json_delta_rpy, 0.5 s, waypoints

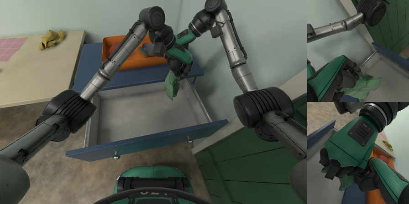R 591 -95 887, -1 -2 -100, -1 100 -2, 0, tips 17 46 121, 20 59 126, 3 57 126, -13 50 122, -28 52 110. L 500 -96 891, -1 1 -100, -1 100 1, 0, tips 11 -52 119, 22 -52 124, 1 -59 127, -12 -50 122, -27 -51 110. Base. Head 0 45. Camera 165 1 1216, 55 0 -83, 0 -100 0

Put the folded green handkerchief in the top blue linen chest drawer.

{"right": {"position": {"x": -31.8, "y": -50.3, "z": -21.3}, "rotation": {"roll": -2.6, "pitch": -0.1, "yaw": 7.5}, "thumb": {"thumb_x": 4.2, "thumb_y": 31.6, "thumb_z": -20.4}, "index": {"index_x": -0.3, "index_y": -28.0, "index_z": -13.1}, "middle": {"middle_x": 2.1, "middle_y": -13.7, "middle_z": -7.1}, "ring": {"ring_x": 0.0, "ring_y": 0.4, "ring_z": 0.0}, "little": {"little_x": 0.1, "little_y": 0.0, "little_z": 0.0}}, "left": {"position": {"x": -31.0, "y": -60.4, "z": -23.3}, "rotation": {"roll": 0.1, "pitch": -0.3, "yaw": 7.6}, "thumb": {"thumb_x": 10.2, "thumb_y": -26.9, "thumb_z": -17.6}, "index": {"index_x": -3.0, "index_y": 19.8, "index_z": -10.9}, "middle": {"middle_x": 3.8, "middle_y": 17.8, "middle_z": -8.9}, "ring": {"ring_x": 0.7, "ring_y": 5.5, "ring_z": -2.9}, "little": {"little_x": 0.1, "little_y": -0.3, "little_z": -0.2}}, "base": {"forward": 0.0, "left": -0.2, "turn_left": 0.0}}
